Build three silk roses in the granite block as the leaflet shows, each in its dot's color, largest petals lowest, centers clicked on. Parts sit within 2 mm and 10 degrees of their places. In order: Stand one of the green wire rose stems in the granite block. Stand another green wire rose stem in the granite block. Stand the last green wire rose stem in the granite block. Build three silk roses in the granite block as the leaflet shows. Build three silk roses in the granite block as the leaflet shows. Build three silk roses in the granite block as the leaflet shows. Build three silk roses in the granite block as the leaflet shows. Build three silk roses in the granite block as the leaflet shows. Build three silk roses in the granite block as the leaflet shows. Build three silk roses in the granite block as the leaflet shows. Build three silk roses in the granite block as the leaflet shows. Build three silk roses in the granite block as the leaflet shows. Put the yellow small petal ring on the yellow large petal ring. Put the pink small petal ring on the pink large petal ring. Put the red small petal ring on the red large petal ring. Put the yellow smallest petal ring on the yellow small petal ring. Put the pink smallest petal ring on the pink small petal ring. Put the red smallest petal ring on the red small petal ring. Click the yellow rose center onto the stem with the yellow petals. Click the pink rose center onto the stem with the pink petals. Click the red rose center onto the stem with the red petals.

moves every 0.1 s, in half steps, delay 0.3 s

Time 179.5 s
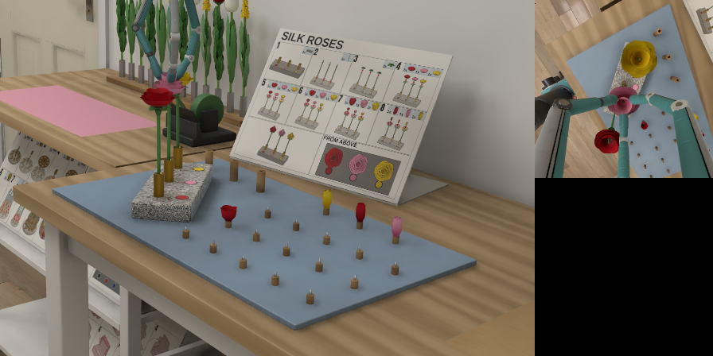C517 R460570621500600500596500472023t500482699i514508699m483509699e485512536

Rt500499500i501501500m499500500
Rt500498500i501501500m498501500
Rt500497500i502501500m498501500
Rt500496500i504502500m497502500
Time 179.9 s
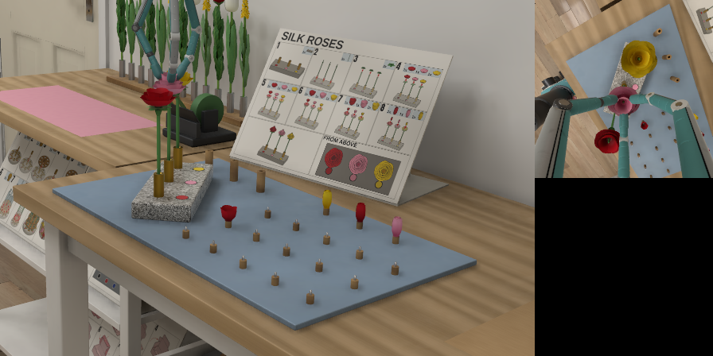C517 R460570621500600500596500472023t500482699i515508700m483510699e485512536

Rt500496500i505503500
Rt500497500
hold
hold
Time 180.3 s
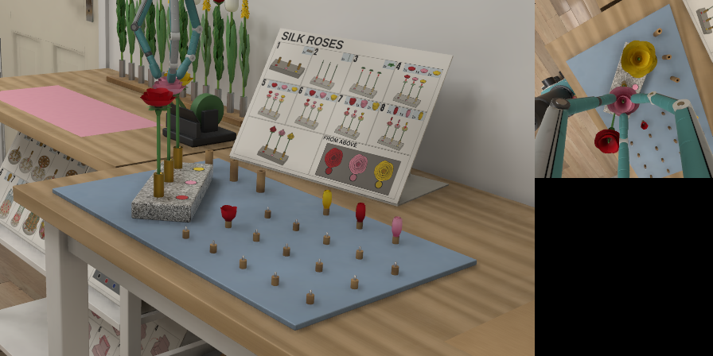C517 R460570621500600500596500472031t500478699i518510700m480511700e485512536

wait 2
R499482498
R506466492
R525456473
R546458452
R569476433499496498500
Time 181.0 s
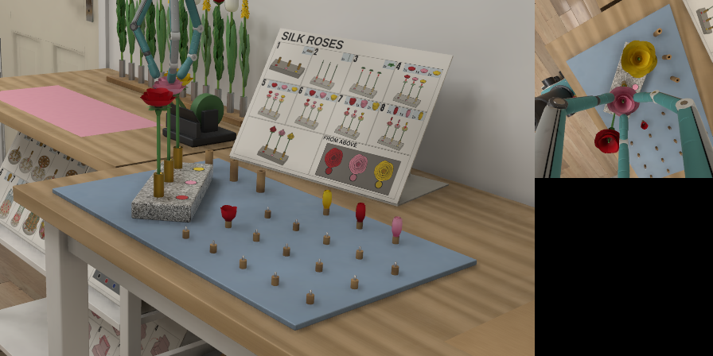C517 R460569621500600500596500472035t500476699i521512700m479512700e485512536

R580496421500492500500
R583520416498490501500
R580538414498488501500
R571556419497486499500
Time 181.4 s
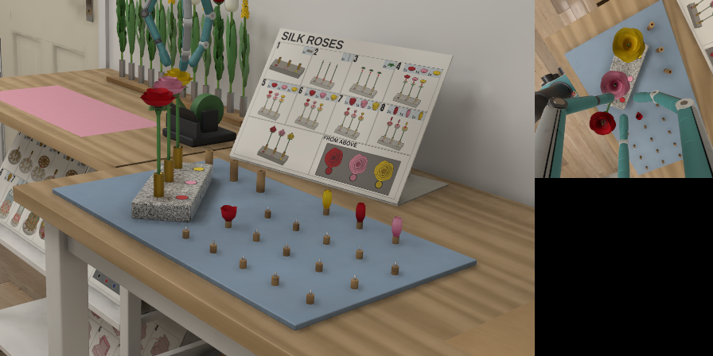C517 R467563614500600500596500473035t500476699i521512700m479512699e486509529

R564570424499486498500
R550588432499484498500
R536600441500486500500
R519610454500486500500
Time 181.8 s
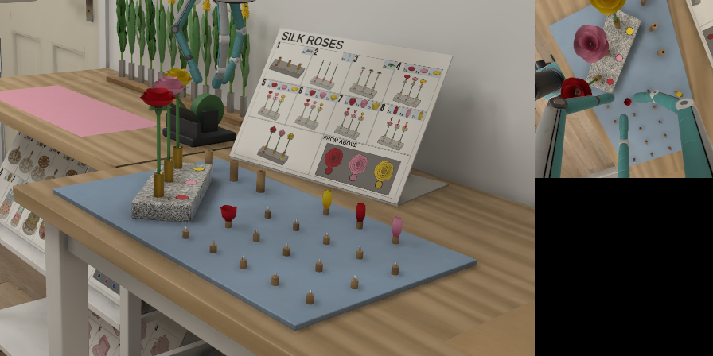C517 R482569600500600500598500480035t500476699i521512700m479512699e489513513

R506616465500488500500e496544453
R494616475500490500500e496538466
R490608480e495540476
R491586486
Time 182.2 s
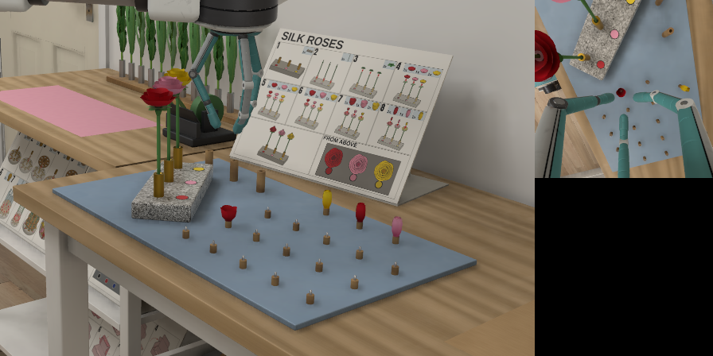C517 R489585589500600500599500488035t500476699i521512700m479512699e490521501

R496562487499498498500
R498534492
hold
hold
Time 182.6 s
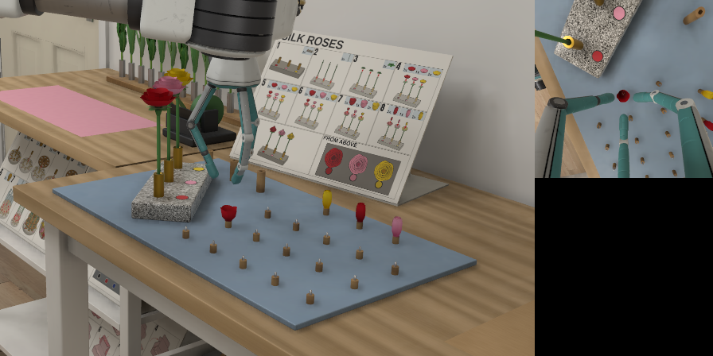C517 R489604585500600500600500493035t500476699i521512700m479512699e489527497

hold
hold
R497506499
R497514499
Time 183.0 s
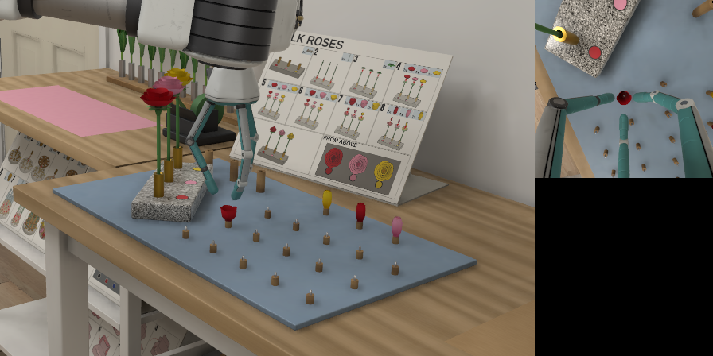C517 R489609584500600500600500493035t500476699i521512700m479512699e489529496

R497528499
R498534501
R498534501
R498526501
R498514501
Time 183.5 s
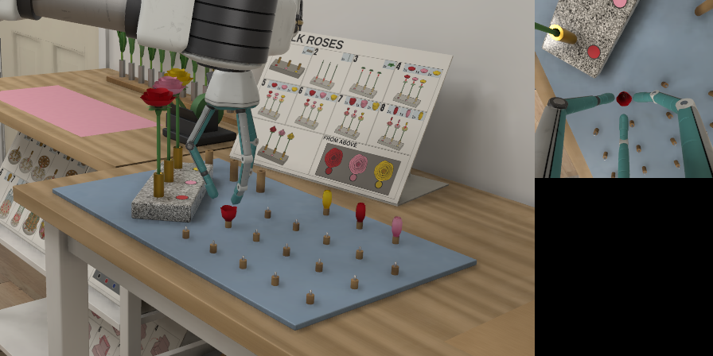C517 R489611584500600500600500493035t500476699i521512700m479512699e488530496

hold
hold
Rt500502500i497499500m502499500
Rt500505500i495497500m504498500
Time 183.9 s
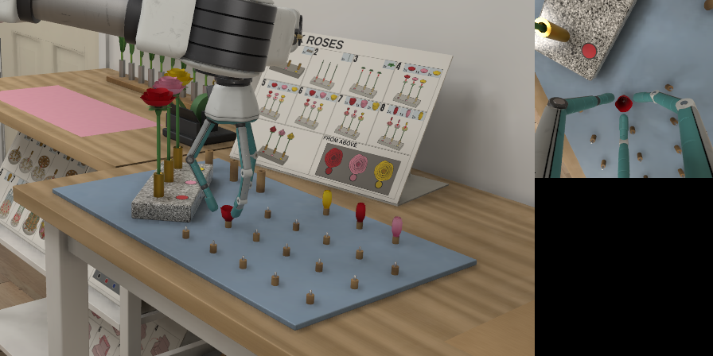C517 R489616584500600499600500493035t500476699i521512700m479512700e488532496

Rm504498500
Rt500505500i496497500m504498500
Rt500501500
Ri498499499
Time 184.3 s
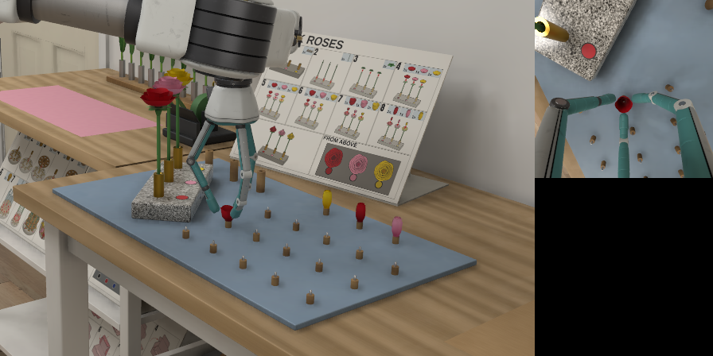C517 R489617584500600500600500493028t500479699i517510700m482510699e488532496

hold
Rm501499499
Rt500501500
hold
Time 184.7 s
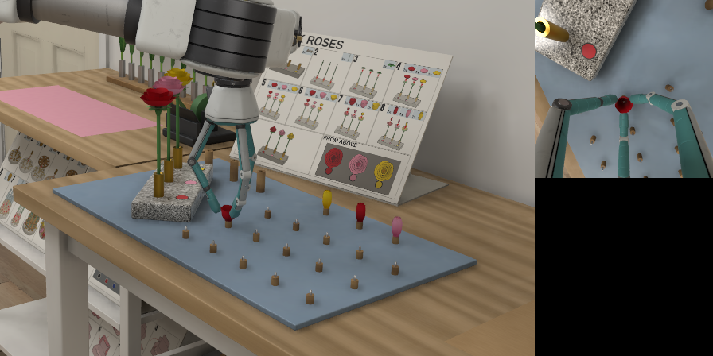C517 R489617584500600500600500493024t500481699i515509699m484509700e488532496

hold
R496488499
R496478499
R496456499
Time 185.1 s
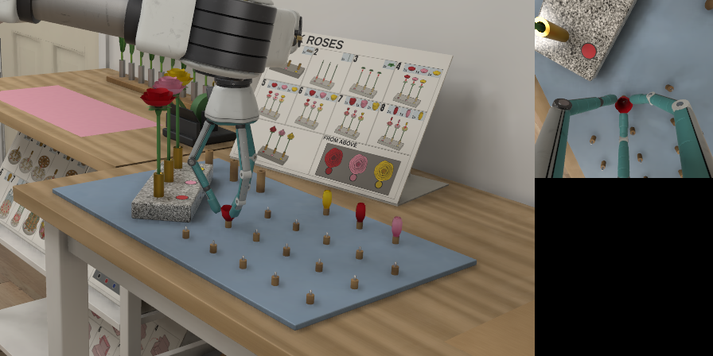C517 R489617584500600500600500493024t500481700i515509699m484509699e488532496

R494438500
R487412498
R479394494
R472380492
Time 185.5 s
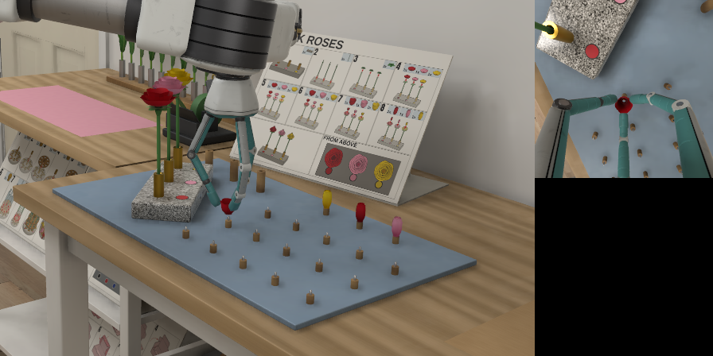C517 R489612584500600500600500493024t500481700i515509699m484509699e488531496

R466376492
R459376496e503450501
R453378502e502450508
R440386510e503452522
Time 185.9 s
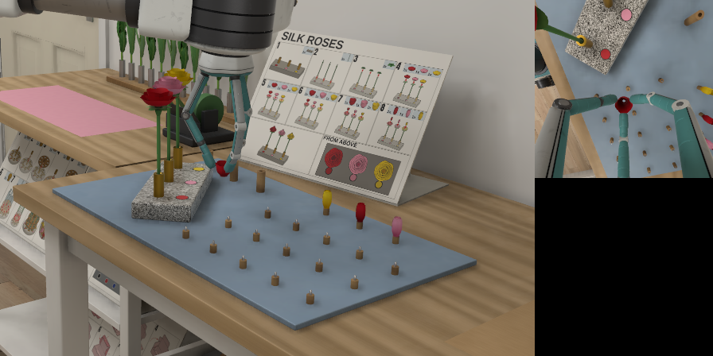C517 R486595583501600500600499493024t500481700i515509699m484509699e489525494

R431394519
R419416529
R418438538m502500500
R428464537
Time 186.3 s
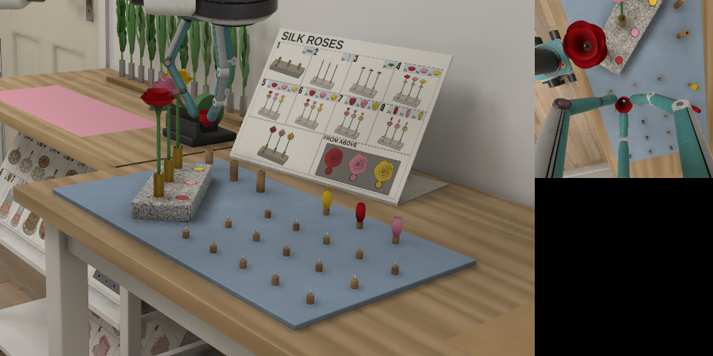C517 R479577583501600500600499493024t500481700i515509699m484509699e489517496

R444482530
R465492517
Rm501499500
hold
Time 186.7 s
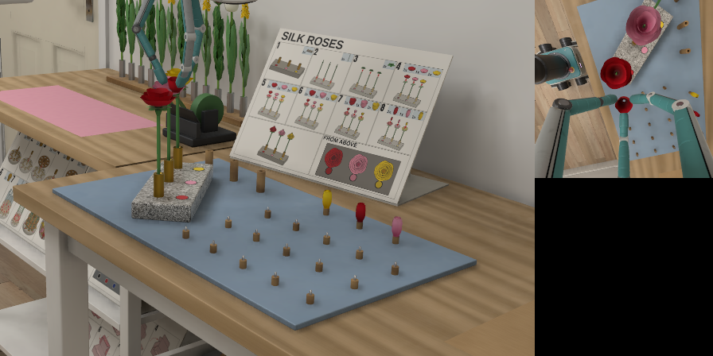C517 R465565589501600500600499493024t500481700i515509699m484509699e489511506

hold
R491498511
R484498522
R477500532
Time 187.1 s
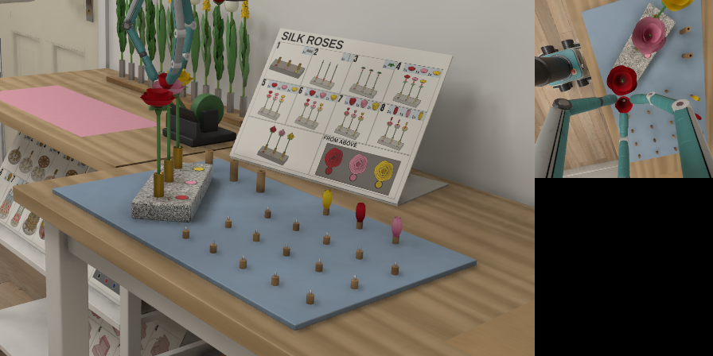C517 R462564591500600500600500493024t500481700i515509699m484509700e489511509

R475502535
R479508527
R485512519
R490516509
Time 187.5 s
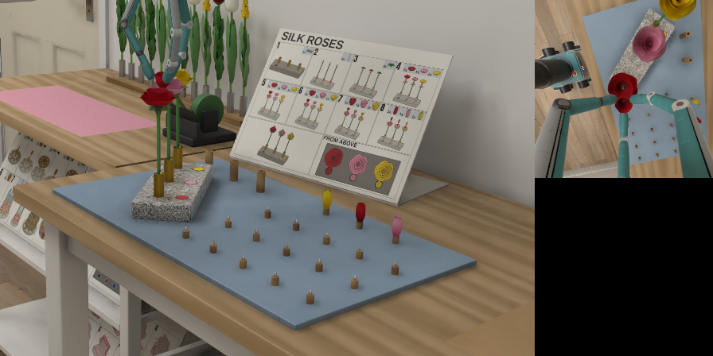C517 R460565594500600500600500493024t500481700i515509699m484509700e489511513

R495516504
R496516501
R497516499
hold
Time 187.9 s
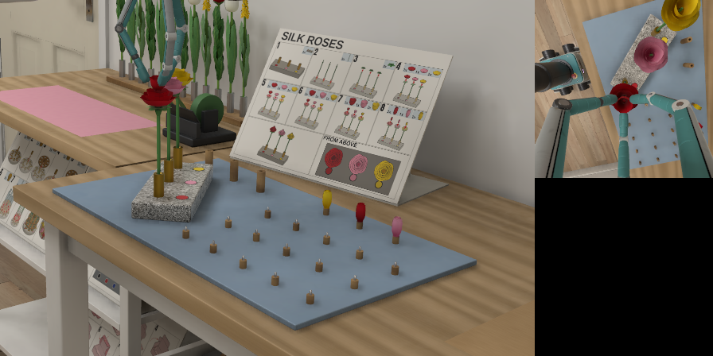C517 R458567597500600499600500493024t500481700i515509699m484509700e489512517

Rm502500499
R496500501
hold
Ri498500500
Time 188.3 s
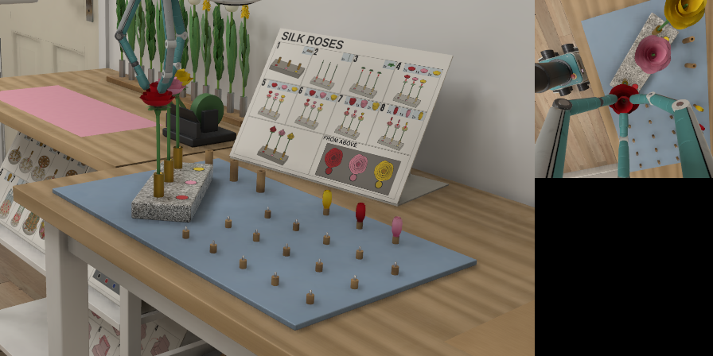C517 R458570597500600500600500493024t500481700i515509699m484509700e489513517

Rm501499500
Ri499500500
Ri500499500m501500500
Rt500499500i501500500m499501500
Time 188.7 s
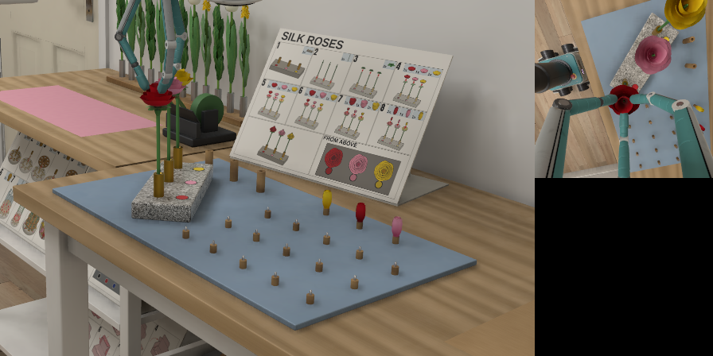C517 R458570598500600500600500493024t500481700i515509699m484510699e489513517

Rt500498500i502501500
Rt500497500i502502500m498501500
Rt500495500i504503500m496502500
hold
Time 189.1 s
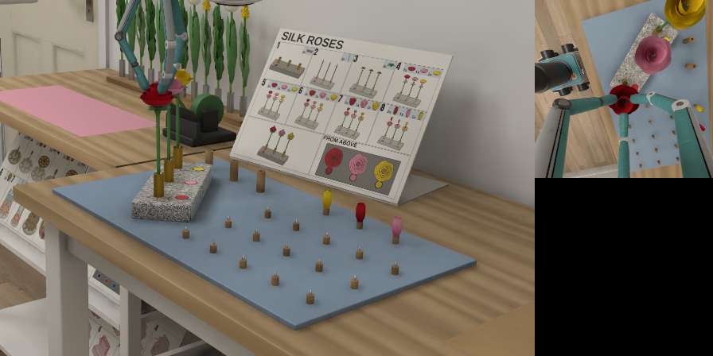C517 R458570598500600500600500493025t500481700i516509700m483510700e489513517

Rt500498500i503501500
hold
Ri501500500
hold
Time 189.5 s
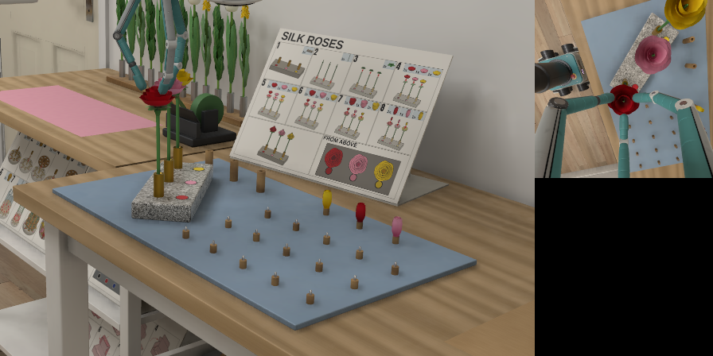C517 R458570598500600500600500493035t500475700i520512700m479512700e489513517

hold
R503482501
R511466501t500503500i497499500m502498500
R537454505t500502499i498499499m502499499
R565454507i498499499
R593470509t500501500m501500500e501486477
R610494510500498500500i499499500m501499500
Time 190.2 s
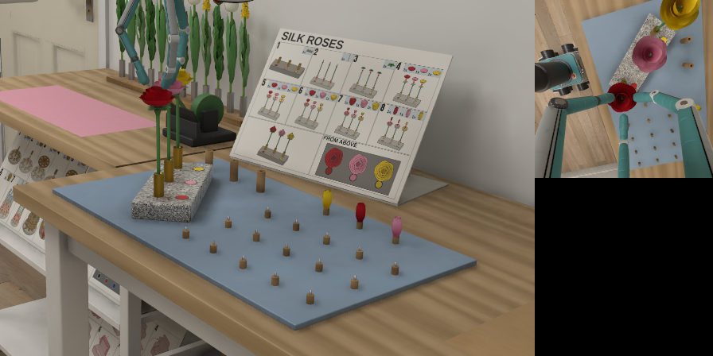C517 R460567598500600500600500493033t500477700i520511700m480511699e489512517

R616520510500496500500
R617540512500494500500
R612554511501494497500i500501500
R606562511501494497500t500501500i499500500m501500500
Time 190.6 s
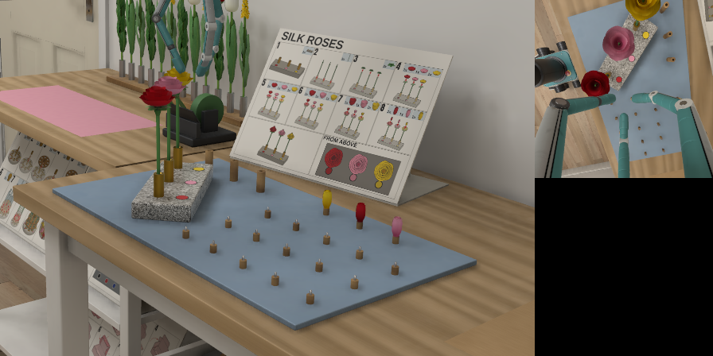C517 R476563599500600500600500494030t500478699i518510699m482511699e489510515

R601568509501494497500
R599572509501494497500
R595576510501494497500t500501500
R593580509501494497500
